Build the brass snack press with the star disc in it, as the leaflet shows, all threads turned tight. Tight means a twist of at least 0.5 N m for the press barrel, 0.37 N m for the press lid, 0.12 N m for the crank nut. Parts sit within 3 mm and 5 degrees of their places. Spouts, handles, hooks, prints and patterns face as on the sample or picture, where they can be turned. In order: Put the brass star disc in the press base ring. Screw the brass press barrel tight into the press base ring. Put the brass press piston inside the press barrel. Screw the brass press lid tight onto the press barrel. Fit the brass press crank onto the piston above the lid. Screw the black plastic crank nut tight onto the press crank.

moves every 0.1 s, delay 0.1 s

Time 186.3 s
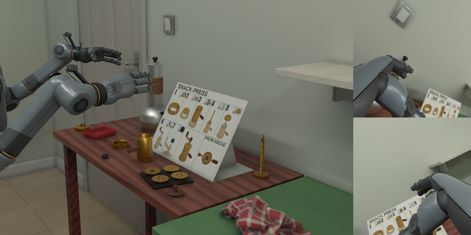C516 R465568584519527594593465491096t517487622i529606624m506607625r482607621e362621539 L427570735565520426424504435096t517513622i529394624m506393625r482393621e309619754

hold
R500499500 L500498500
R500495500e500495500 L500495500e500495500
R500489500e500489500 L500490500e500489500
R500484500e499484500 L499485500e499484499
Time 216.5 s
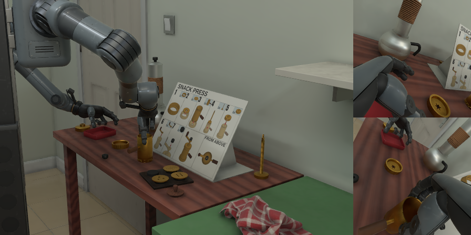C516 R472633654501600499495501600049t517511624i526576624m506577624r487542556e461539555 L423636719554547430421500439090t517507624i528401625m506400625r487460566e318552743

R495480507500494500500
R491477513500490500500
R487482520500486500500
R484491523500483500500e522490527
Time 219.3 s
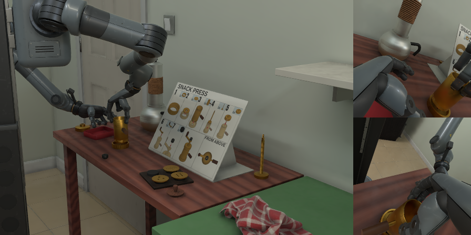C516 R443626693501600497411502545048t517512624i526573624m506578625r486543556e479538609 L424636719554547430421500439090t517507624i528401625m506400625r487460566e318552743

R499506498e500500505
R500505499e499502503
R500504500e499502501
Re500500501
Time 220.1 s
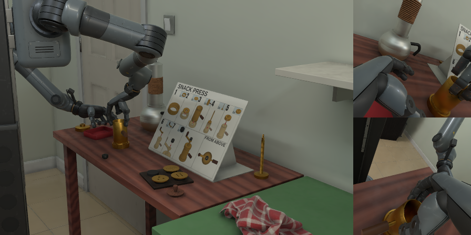C516 R443628693502600497411503545048t517511624i526573624m506577624r486543556e479539610 L424636719554547430421500439090t517507624i528401625m506400625r487460566e318552743

R499504500499523499500t503535492i499488498m500481494
R500504500500533499500
R500504501500538500500t503536492
R499503502500540500500e486533463
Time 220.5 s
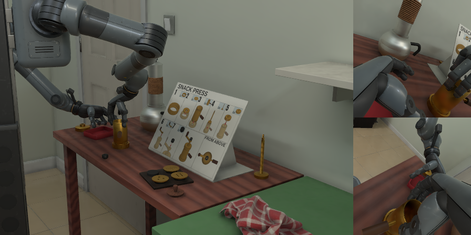C516 R443629693501600496433503574047t517511624i526572624m506577624r486543556e480538605 L423636719554547430421500439090t517507624i528401625m506400625r487460566e318552743

R499503502500542500500
R500503501500545500500
R501503501500548500500
R501503502500550499500
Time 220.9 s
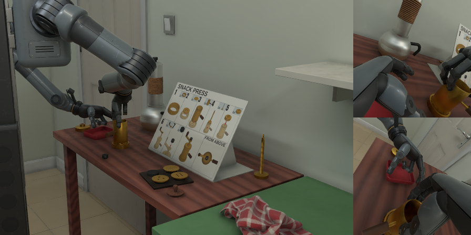C516 R443629694498600497488503599047t516511624i526572624m506577624r486543556e470556589 L424636719554547430421500439090t517507624i528401625m506400625r487460566e318552743

R501503502499551499500e448551494
R502504501499551500500
R502504501500551500500
R502504500499551500500e452531523
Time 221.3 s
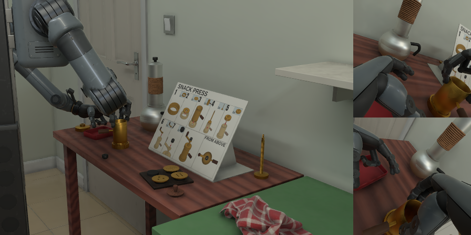C516 R443630695497600499557503582047t516511624i526572624m506577624r486543556e449577585 L423636719554547430421500439090t517507624i528401625m506400625r487460566e318552743

R502504500499551500500e456525531
R502504500499551500500e456520536
R502504499499550500500e457515540
R501505499499547500500e461508540
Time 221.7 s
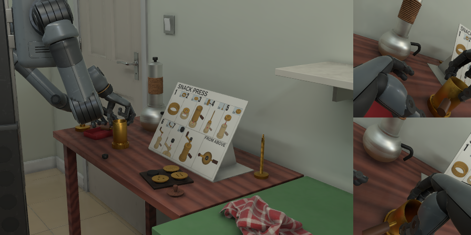C516 R444630695498600502598502522047t516512624i526573624m506578624r486543556e429589597 L423636719554547430421500439090t517507624i528401625m506400625r487460566e318552743

R501505499499540500500e469503535
R500505499499529501500t506535492e479500526
R501505499499515501500e490500514
R501505500
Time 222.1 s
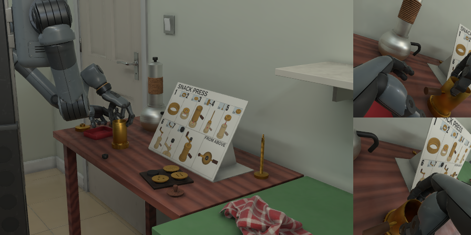C516 R444630695499600502596501472047t516512624i526573624m506578624r486543556e417590611 L423636719554547430421500439090t517507624i528401625m506400625r487460566e318552743

hold
hold
R501503500t504532493i499489498m500482495
R501502500t502515498i500495499m500492498
Rt500499500i500501500m500500501
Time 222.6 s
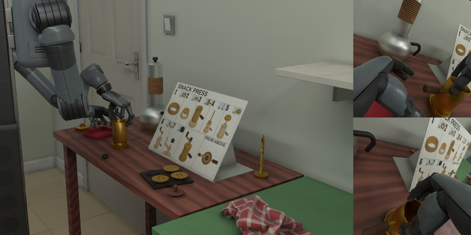C516 R445630695499600502596501470047t517511624i526573624m506578624r486543556e416590612 L423636718554547430421500439090t517507624i528401625m506400625r487460566e318552743

Rm500501500
R500500500t500499500i500502500m500502500
R500498500500498500500t500499500i500502500m500502500
R499498500500488500500t500497500i500504500m500504500
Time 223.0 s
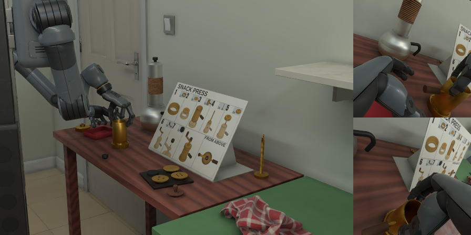C516 R445630695499600501596501471052t517508623i526575624m506580624r486543556e416590612 L423636719554547430421500439090t517507624i528401625m506400625r487460566e318552743

R499499501500476500500t500494500i501512501m500509500r500498504
R498500500500462500500i501513501m500509500r500497506
R498500500500451500500t500498500i501509500m500505500r500498507e539492459
R497500499500447500500m500502500r500500506
